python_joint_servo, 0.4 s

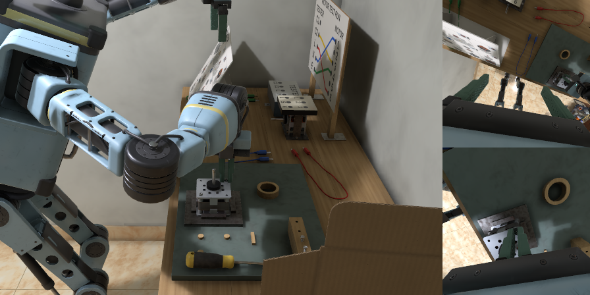R joints 93 55 -73 114 79 -94 -18, 452 -264 96, 1 1 -100, 97 -25 1, 8. L joints 129 13 -71 80 -77 114 -108, 482 46 376, 0 0 -100, 0 -100 0, 110. Torso joints 436. Base. Camera 232 -1248 734, 18 86 -48, 98 -19 3
right.servo_j([1.621, 0.958, -1.275, 1.995, 1.384, -1.640, -0.317])
right.gripper.move(0.008)
left.servo_j([2.253, 0.233, -1.236, 1.403, -1.352, 1.997, -1.879])
left.gripper.move(0.110)
torso.move(0.436)
base.move(0.000, 0.000, 0.000)

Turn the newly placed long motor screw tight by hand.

right.servo_j([1.591, 0.956, -1.240, 1.996, 1.373, -1.659, 0.583])
right.gripper.move(0.000)
left.servo_j([2.252, 0.233, -1.237, 1.404, -1.352, 1.996, -1.877])
